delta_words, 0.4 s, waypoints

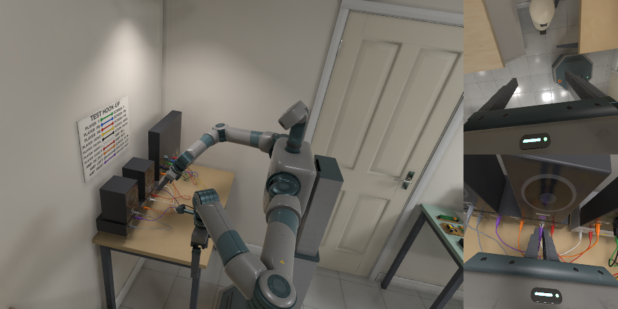R -290 957 1333, -54 84 9, 16 0 99, 11. L -10 803 715, 0 100 0, 16 0 99, 128. Base. Camera 1918, 6 46 89, 99 -13 0

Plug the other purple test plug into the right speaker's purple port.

R left 15 down 18 away 3 tipaway 0 close 10 L right 0 B500500500
